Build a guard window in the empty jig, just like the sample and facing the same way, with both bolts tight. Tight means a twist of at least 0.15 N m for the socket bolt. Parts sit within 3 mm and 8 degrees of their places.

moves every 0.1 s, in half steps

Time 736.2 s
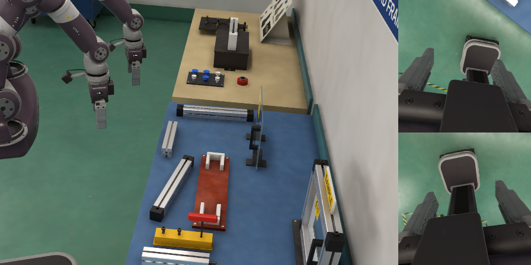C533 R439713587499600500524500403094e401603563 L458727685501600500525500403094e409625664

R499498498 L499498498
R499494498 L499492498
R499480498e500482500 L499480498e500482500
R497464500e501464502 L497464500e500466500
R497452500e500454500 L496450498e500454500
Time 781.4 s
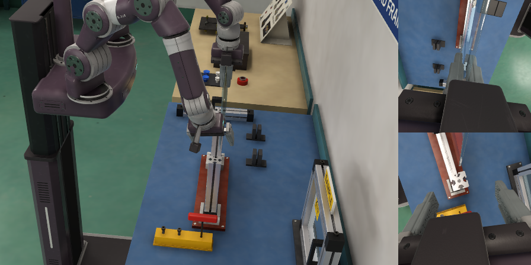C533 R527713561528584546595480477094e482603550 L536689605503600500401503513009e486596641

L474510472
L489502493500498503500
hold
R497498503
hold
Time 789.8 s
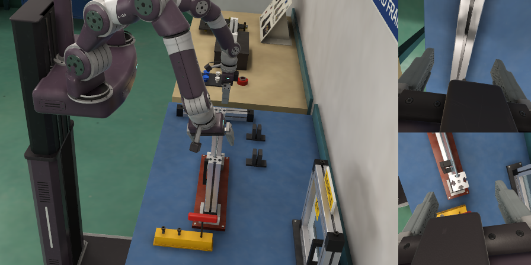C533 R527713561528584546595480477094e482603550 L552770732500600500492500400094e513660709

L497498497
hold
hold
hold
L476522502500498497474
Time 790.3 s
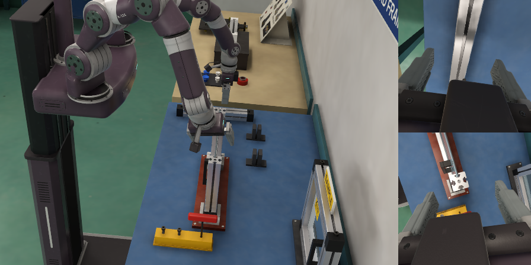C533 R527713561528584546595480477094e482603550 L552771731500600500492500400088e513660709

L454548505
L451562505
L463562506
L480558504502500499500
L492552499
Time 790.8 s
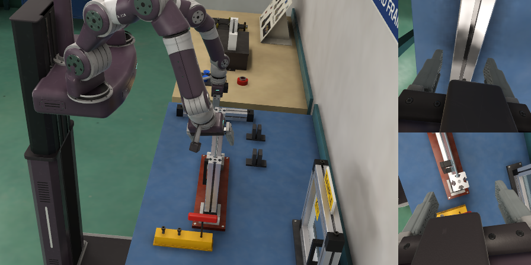C533 R527713561528584546595480477094e482603550 L543787733501600500493500400068e510670712

L497538497
L499522498
L499510498
hold
hold
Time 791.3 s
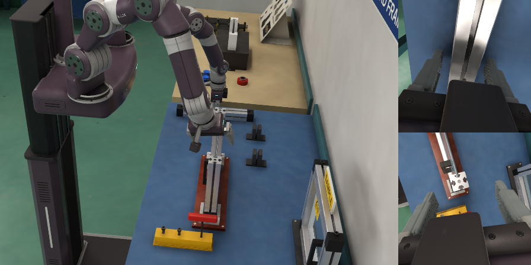C533 R527713561528584546595480477094e482603550 L543792732501600501493501400068e509677711

L497498500500500500460
L497498500500500500460
L497498500500500500460
L500496500500500500490
L500496500500500500490
L500496500500500500490
hold
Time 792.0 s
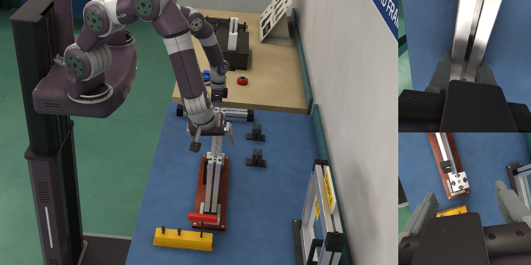C533 R527713561528584546595480477094e482603550 L543792733501600500493500400040e509677711

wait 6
L499494498
hold
hold
L500456497500502500500
L501418492499504498500
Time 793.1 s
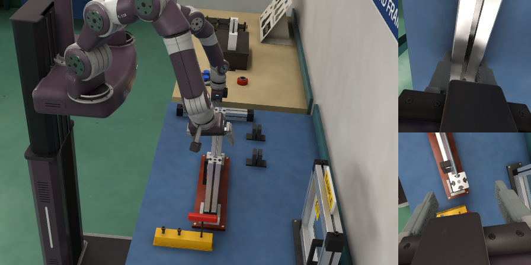C533 R528713561528584546595481477094e482603550 L543790732500600500493500400040e509674711

L510396475499512498500
L512392450497518500500
L518394435497522500500
L518404426497526500500
L515412419497528500500
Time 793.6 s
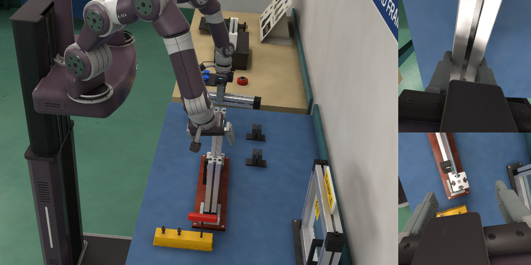C533 R527713561528584546595481477094e482603550 L547764720502600499476499403040e513647705

L514416415497528500500
L511420412498528501500
L509422408498528501500
L506426405497528500500
L503430402497530500500
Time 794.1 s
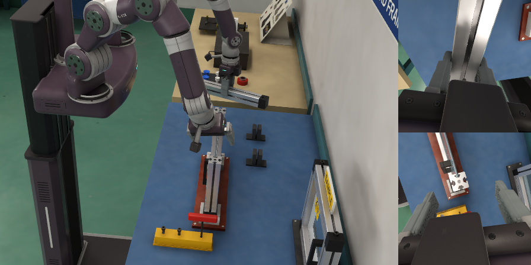C533 R528713561528584546595481477094e482603550 L550745696502600497452498413040e514628689

L499434401497532500500
Re501502502 L498436399497534500500e494448434
L497440398500534500500
L492444396500534500500
L488448394499534498500
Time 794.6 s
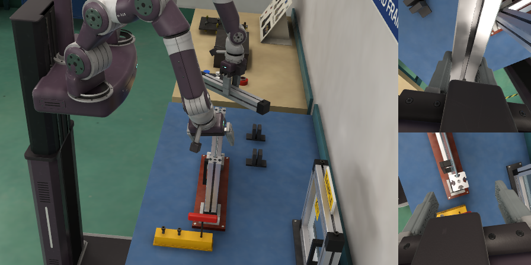C533 R528713561528584546595481477094e482603550 L550730670500600497427498431040e510615671

L486450394497536500500
L484454392500536500500
L480460391500536500500
L477466390499538498500
L474470390500540500500
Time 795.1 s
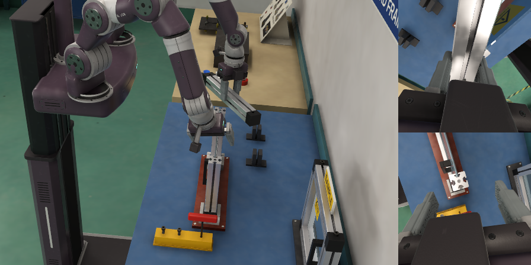C533 R527713561528584546595481477094e481603550 L546721641500600497409498459040e504609654

L473476392500540500500
L470482391499540498500
L466494392499540498500
L463504398500540497500
L467520415500538497500
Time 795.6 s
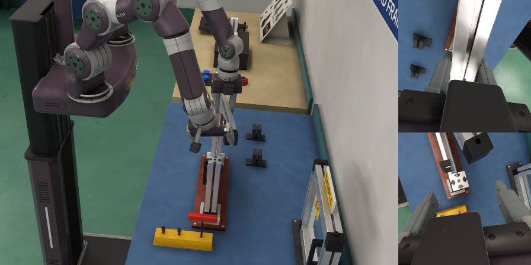C533 R527713561528584546595481477094e482603550 L538719612500600499400500495040e498611638

L475530440500532497500
L485522470502518499500
hold
L497494503
hold
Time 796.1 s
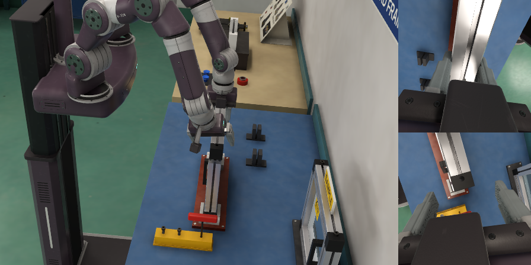C533 R528713561528584546595481477094e482603550 L535724604501600500400501510040e497615631

hold
hold
hold
L498496504
hold
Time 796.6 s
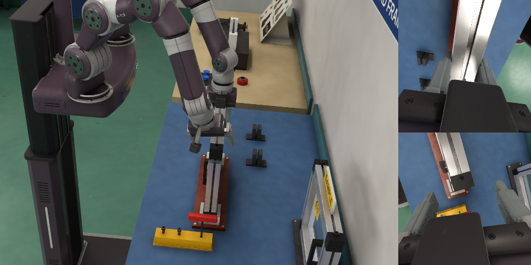C533 R527713561528584547595481477094e482603550 L535724604501600500401501510040e497615631

hold
hold
hold
L497496503
L497500503
L497504505
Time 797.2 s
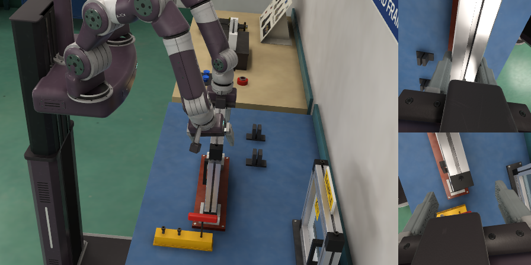C533 R527713561528584546595481477094e482603550 L535725604501600500401501510040e497615631

L498506504
L497506503
L498504501499502498500
L498504501
L497504503
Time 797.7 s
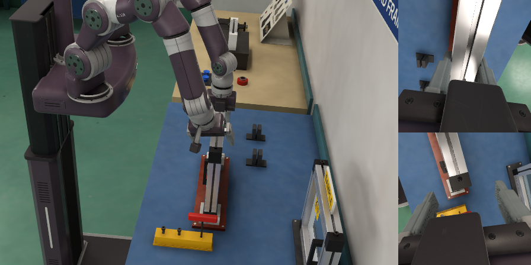C533 R527713561528584546595481477094e482603550 L535728604501600500401501511040e498617631

L497502503
hold
hold
L498494501
hold
hold
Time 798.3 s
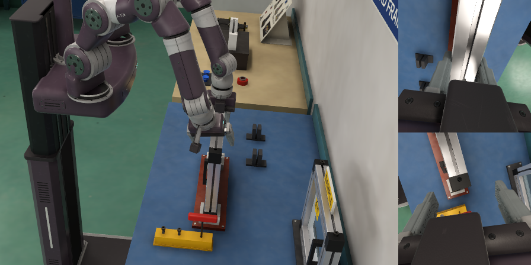C533 R528713561528584547595481477094e482603550 L535729604501600500401501511040e498618631

hold
L497498503500500500532
hold
hold
hold
hold
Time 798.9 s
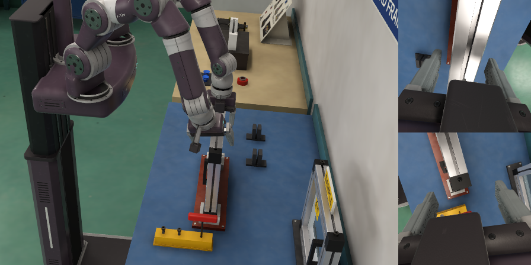C533 R527713561528584546595480477094e482603550 L535729604501600500401501511072e498618631

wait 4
L498498504
hold
hold
hold
R492520494497508508460 L498470501
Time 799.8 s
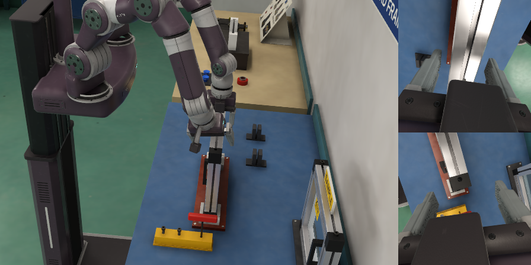C533 R527713560528584546595481477088e482603550 L535728605501600500401501511072e498618631

R484544485490516516460 L497440505498498501522
R476564478489520518468 L494424524494488500500
R468574475487518516500 L485426547493478498500
R460578471487516516500 L475444572494472500500
R454578471486514515500 L468466588497470500500e470454560
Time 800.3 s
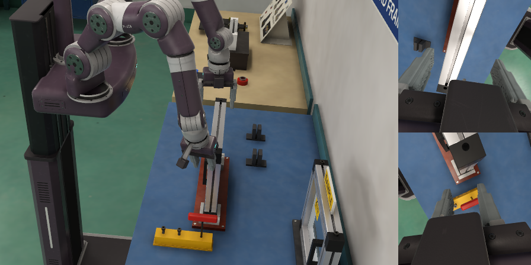C533 R520732554520592534593493463040e487612546 L531712615502600495400502495094e492603640

R450576472486514512500 L460482598497468500500
R445574473486514512500 L453488598498468501500
R444570474485512513500 L447490595500470500500
R441572474485512513500 L442494592501470502500
R439572475484514511500 L436496589503470503500
